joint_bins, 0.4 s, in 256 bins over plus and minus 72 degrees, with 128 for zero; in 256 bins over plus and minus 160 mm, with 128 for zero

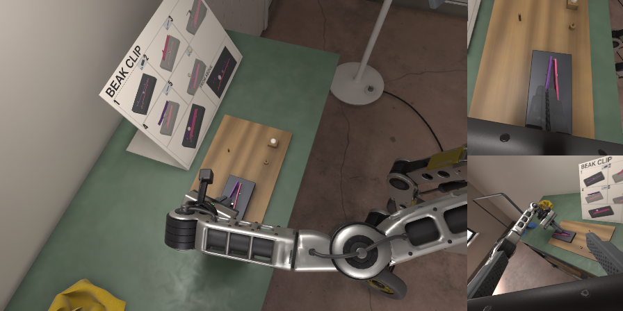R joints 79 15 -35 122 -109 83 51, 362 66 418, 36 85 -39, 79 -50 -35, 110. L joints 67 51 -57 34 -75 96 -105, 510 443 55, 6 -59 -80, -99 -10 0, 2. Torso joints 412. Camera 305 629 797, 31 -36 -88, -83 -55 -6

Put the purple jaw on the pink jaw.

128 128 128 128 128 128 128 255 126 130 129 132 129 127 129 0 128
